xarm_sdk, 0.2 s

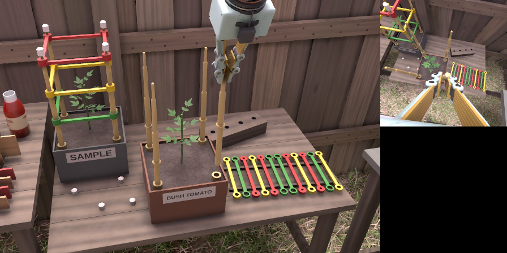R 495 -685 521, 21 -31 -93, -83 -56 0, 11. Base. Camera 289 210 1000, 26 -77 -58, -95 -33 1
arm.set_servo_cartesian([495.2, -684.8, 521.2, 179.9, -22.1, -55.9])
arm.set_gripper_position(55)
base.move(0.0, 0.0, 0.0)

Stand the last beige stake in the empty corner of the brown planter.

arm.set_servo_cartesian([495.3, -685.3, 519.1, 180.0, -22.0, -55.9])
arm.set_gripper_position(0)
